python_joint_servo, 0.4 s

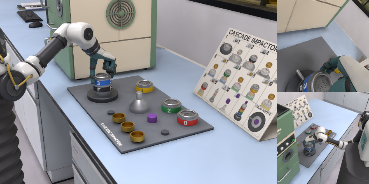R joints 4 3 112 -1 -79 8, 451 -257 92, 0 0 -100, 99 -12 0, 76, tips 15 0 125, 24 91 126, 6 91 126, -10 42 56, -22 41 51. Torso joints 417. Base. Camera -551 -1095 581, 77 51 -39, 56 -83 0
arm.servo_j([0.062, 0.058, 1.958, -0.026, -1.374, 0.131])
arm.gripper.move(0.076)
arm.move_thumb(0.015, 0.000, 0.125)
arm.move_index(0.024, 0.091, 0.126)
arm.move_middle(0.006, 0.091, 0.126)
arm.move_ring(-0.010, 0.042, 0.056)
arm.move_little(-0.022, 0.041, 0.051)
torso.move(0.417)
base.move(0.000, 0.000, 0.000)

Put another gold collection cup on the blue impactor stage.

arm.servo_j([0.066, 0.060, 1.968, -0.025, -1.389, 0.131])
arm.gripper.move(0.084)
arm.move_thumb(0.015, -0.003, 0.125)
arm.move_index(0.024, 0.097, 0.125)
arm.move_middle(0.006, 0.097, 0.125)
arm.move_ring(-0.010, 0.040, 0.062)
arm.move_little(-0.021, 0.039, 0.056)
